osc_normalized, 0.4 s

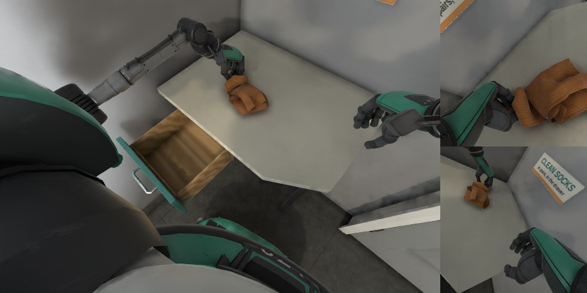R 451 -99 899, 1 1 -100, 86 51 1, 33, tips 15 23 124, 21 71 125, 4 71 125, -13 72 122, -28 73 110. L 574 285 794, 0 -1 -100, -88 48 0, 2, tips 16 -42 121, 21 -58 124, 4 -61 124, -13 -59 122, -28 -61 109. Base. Camera 121 37 1262, 39 29 -88, 50 -87 -7

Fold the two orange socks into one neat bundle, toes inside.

[0.000, 0.000, 0.000, 0.000, 0.000, 0.000, 0.31, 0.000, 0.000, 0.000, 0.000, 0.000, 0.000, 0.000, 0.000, 0.000, 0.000, 0.000, 0.000, 0.000, 0.000, 0.000, -0.008, 0.017, 0.103, 0.067, -0.033, 0.020, 1.00, 0.001, -0.007, -0.002, -0.005, 0.006, 0.003, 0.000, 0.008, 0.001, 0.000, 0.007, 0.000, 0.000, 0.006, 0.000, 0.000, 0.000, 0.000]
